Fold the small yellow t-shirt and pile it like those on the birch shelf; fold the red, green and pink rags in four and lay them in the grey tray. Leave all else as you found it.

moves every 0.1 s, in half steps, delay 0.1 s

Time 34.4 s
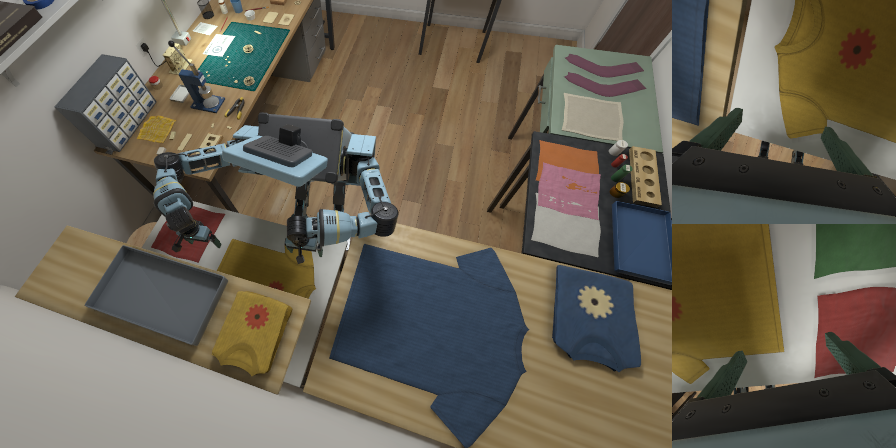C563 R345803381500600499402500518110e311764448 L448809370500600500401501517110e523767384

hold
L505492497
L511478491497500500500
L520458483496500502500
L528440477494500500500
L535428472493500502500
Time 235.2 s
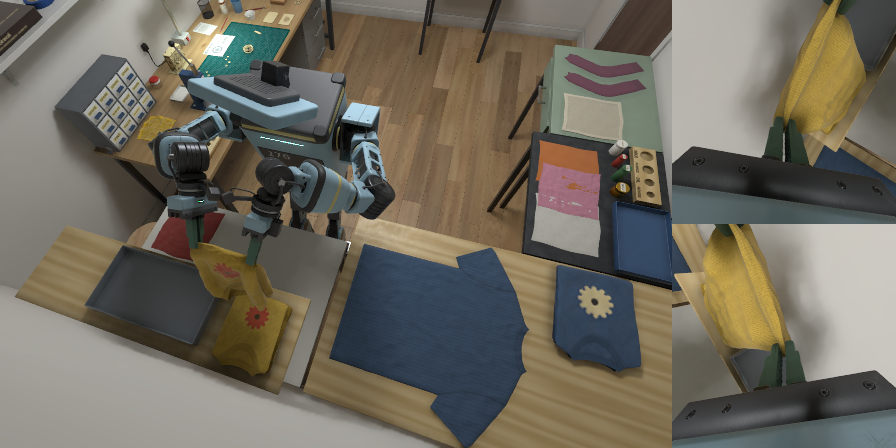C563 R400684326491565424466427441007e359694411 L437684315465566433505573569005e511700367

hold
hold
hold
hold
B501498503
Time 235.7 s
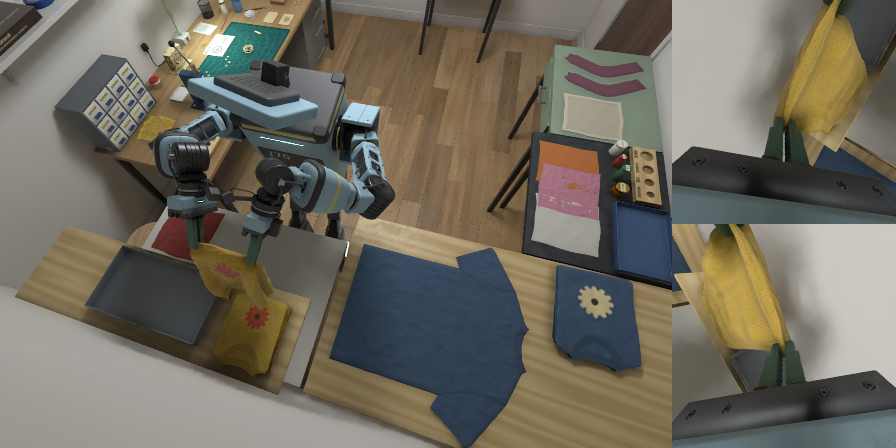C563 R400684326491565424466427441007e359694411 L437684315465566433505573569005e511700367

B505492515
B512485531
B517478545
B520473553
B521473553
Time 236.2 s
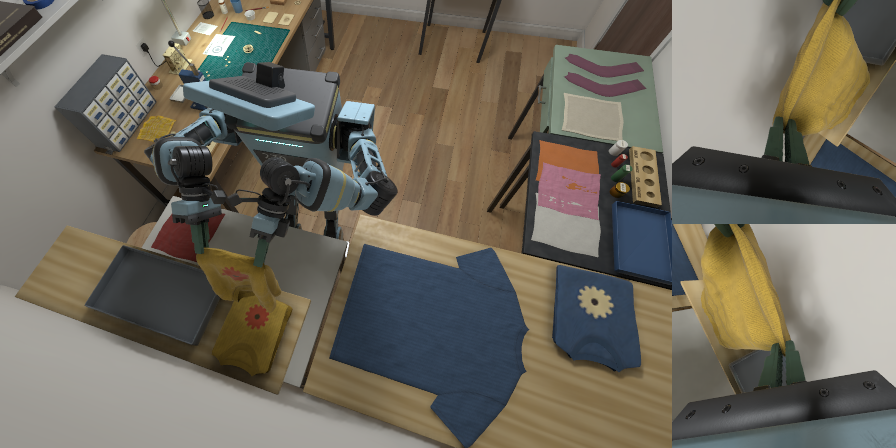C563 R405684321497565424471427439007e357694401 L443684312470565430499573569005e512700370

B518476546
B513483534
B506492518
hold
hold
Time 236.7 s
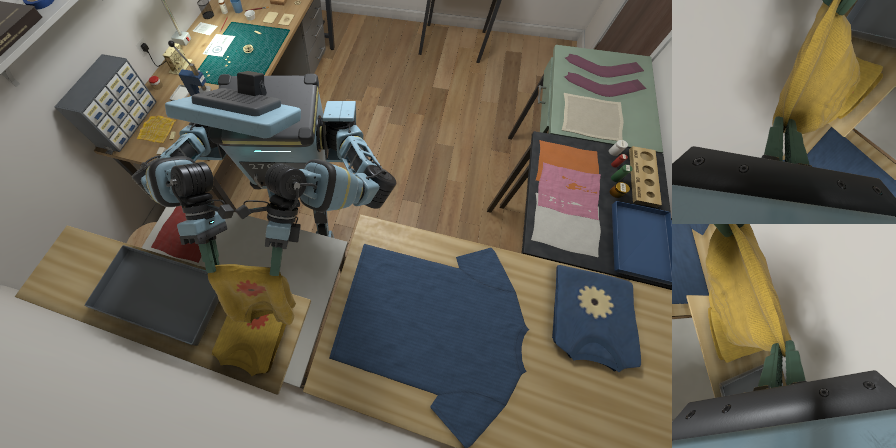C563 R414685310509565425480427435007e355694384 L452685308481566427489573568005e513700376

hold
hold
hold
hold
hold
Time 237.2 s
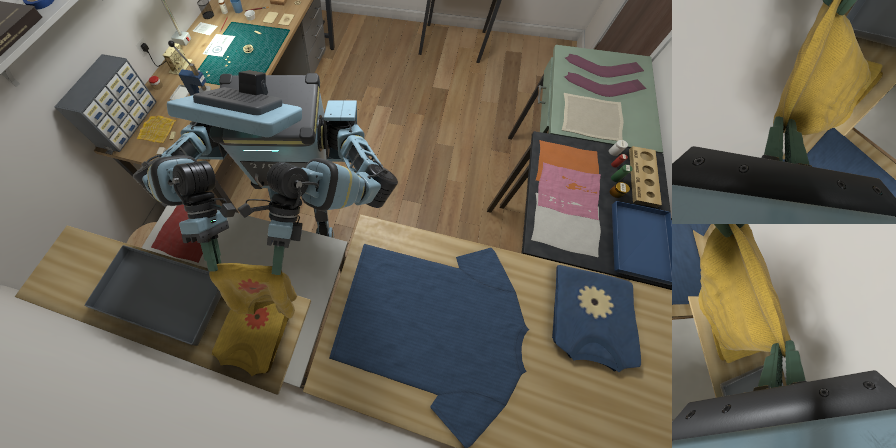C563 R414685311509565425480427435007e355694384 L453685308481566427490573568005e513701376

hold
hold
hold
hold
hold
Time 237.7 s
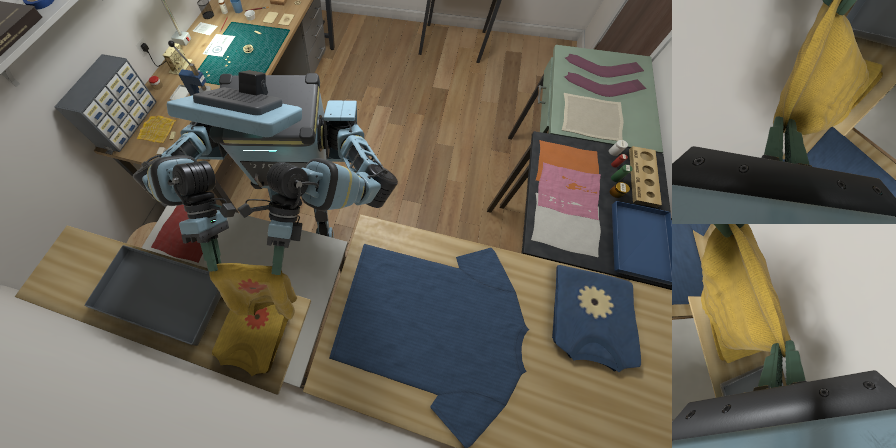C563 R414684311509565424480427435007e355694384 L453684308481565427489573568005e513700376

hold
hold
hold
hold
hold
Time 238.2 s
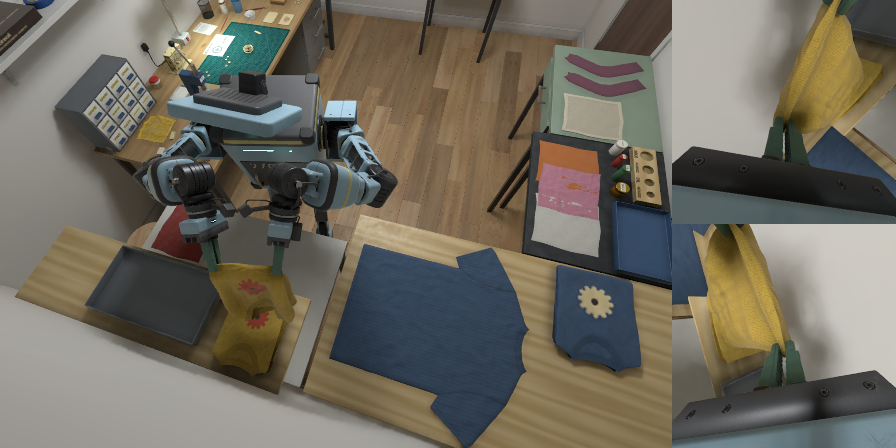C563 R414684311509565424480427435007e355694384 L453684308481566427489573568005e513700376

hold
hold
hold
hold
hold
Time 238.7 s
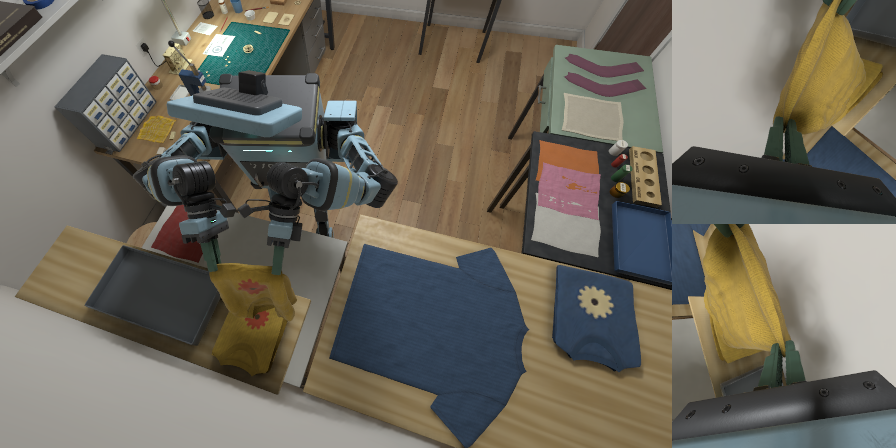C563 R414684311509565424480427435007e355694384 L453684308481566427489573568005e513700376

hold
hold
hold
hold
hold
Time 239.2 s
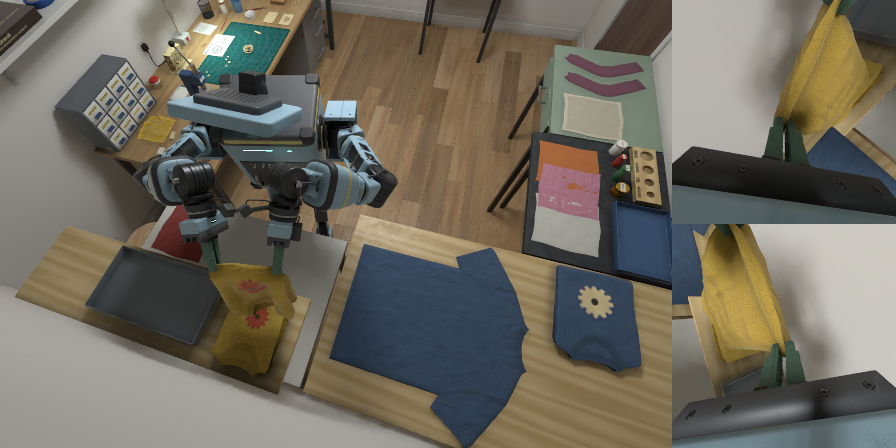C563 R414684311509565424480427435007e355694384 L453684308481566427489573568005e513700376

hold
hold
R499500499 L499500499
R494500492497502500500 L495500490497500500500
R489502482496504502500 L490502478494502500500
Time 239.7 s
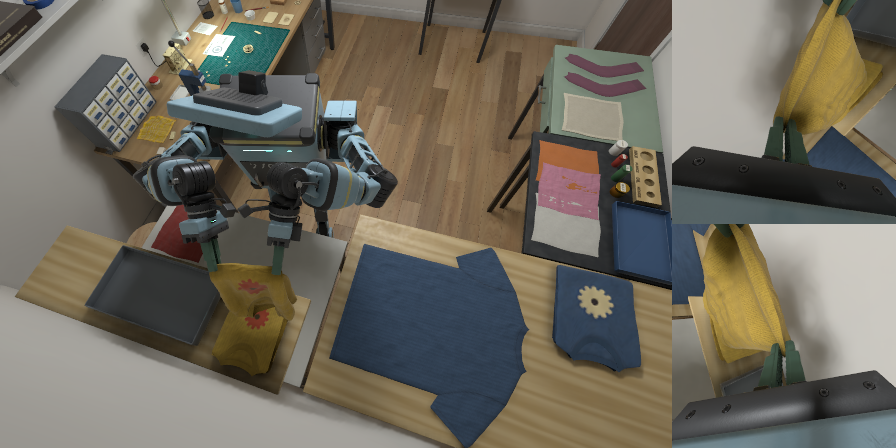C563 R414684311509565424480427435007e355694384 L453684308481566427489573568005e513700376

R482504469493508502500 L481504462493504502500
R479506460490510502500 L476506449490504502500
R473508455489512501500 L474506442487506502500
R473508452487512502500 L472508441486506501500
R471510451487512502500 L471508439486506501500
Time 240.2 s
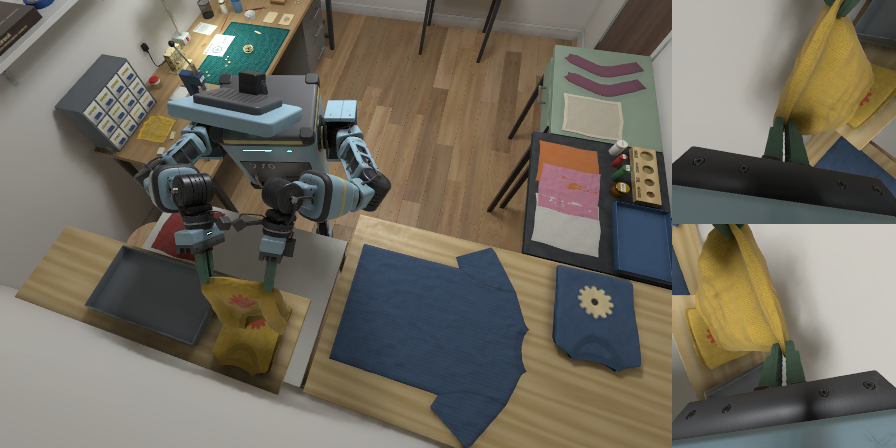C563 R409686301501559419475422443007e356696383 L447686296477559423492578562005e507703373

R473512452487512502500 L472510441485506502500
R473514452487512502500 L471512442486506504500
R476514452487510502500 L474514442486506504500
R476516452487510502500 L474516442486504504500
R474518453487510502500 L474516442487504502500
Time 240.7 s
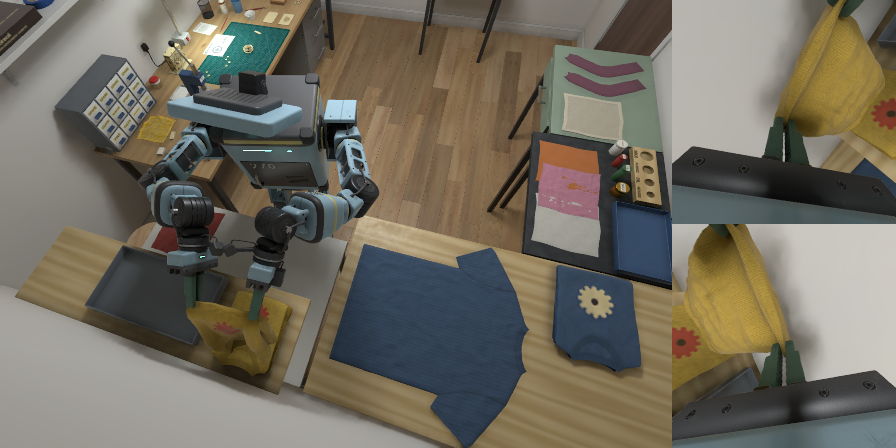C563 R403689289492550414472416454007e357699382 L440689281472550418493584554005e500706371

R476520455489510504500 L472520444489504504500
R476522455489510504500 L474522445488504505500
R479522457489508504500 L478520449489504504500
R484520464489508504500 L482518457490504502500
R487514475493506502500 L487514470492502501500
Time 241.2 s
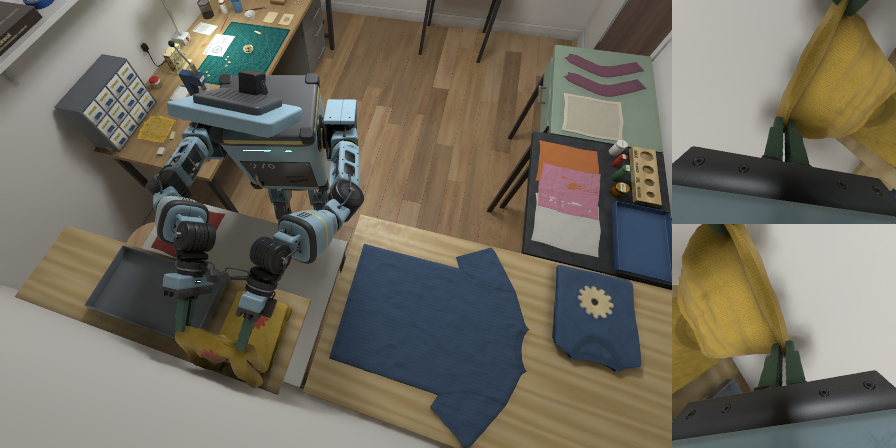C563 R396695276483540410471411466007e361704380 L433695265466540415493589545005e486710369

R490510484496504502500 L492510479493500502500
R497504492
L500502497
hold
hold
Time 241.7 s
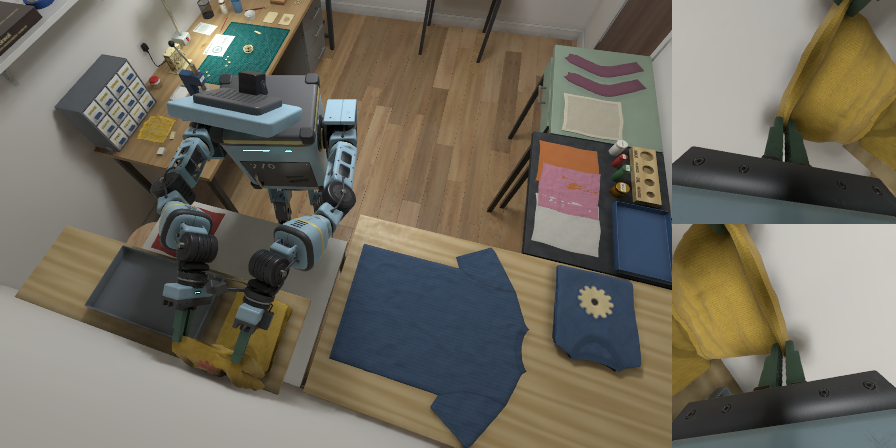C563 R395697272480537409471409470007e363705380 L431697261466536413492591541005e484710369

hold
hold
hold
hold
hold
